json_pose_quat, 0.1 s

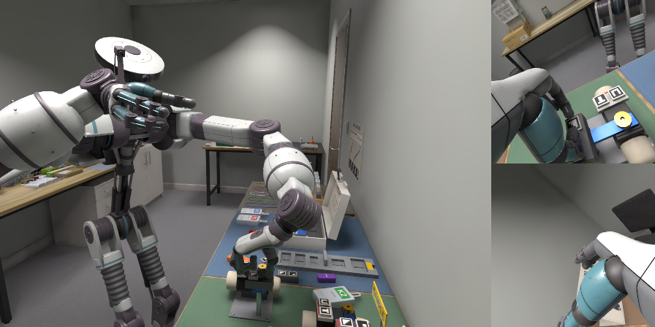R 669 -310 595, 87 46 -18, 44 -89 -13, 119, tips 21 -14 152, 30 130 154, 6 130 155. L 696 -83 128, -5 7 -100, 86 50 -1, 10, tips 24 -35 134, 26 -75 136, 9 -56 79. Base. Camera 1140 -712 626, -58 78 -22, 80 60 0
{"right": {"position": [0.669, -0.310, 0.595], "rotation": [0.194, -0.755, -0.135, -0.612], "gripper": 0.119, "thumb": [0.021, -0.014, 0.152], "index": [0.030, 0.130, 0.154], "middle": [0.006, 0.130, 0.155]}, "left": {"position": [0.696, -0.083, 0.128], "rotation": [0.038, -0.497, -0.867, -0.018], "gripper": 0.010, "thumb": [0.024, -0.035, 0.134], "index": [0.026, -0.075, 0.136], "middle": [0.009, -0.056, 0.079]}, "base": [0.000, 0.000, 0.000]}

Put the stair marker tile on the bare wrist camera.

{"right": {"position": [0.669, -0.310, 0.594]}, "left": {"position": [0.696, -0.084, 0.130], "rotation": [0.038, -0.497, -0.867, -0.017], "gripper": 0.011, "index": [0.026, -0.076, 0.136]}}
